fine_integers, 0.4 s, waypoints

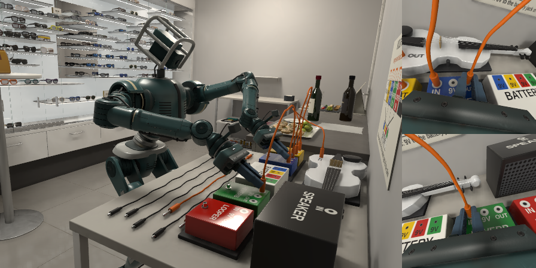R 725 -286 900, 85 14 -50, 17 -99 1, 12. L 674 14 901, 86 -10 -50, -11 -99 1, 12. Base. Camera 1044 -934 1179, -61 76 -22, 77 64 4
72507,-28575,90021,-26530,-2308,-15286,1217,67418,1381,90104,26658,-1421,15397,1217,0,0,0

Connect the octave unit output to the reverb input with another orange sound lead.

72487,-28577,90220,-26527,-2322,-15334,32,67463,1468,90298,26637,-1401,15480,48,6,0,0
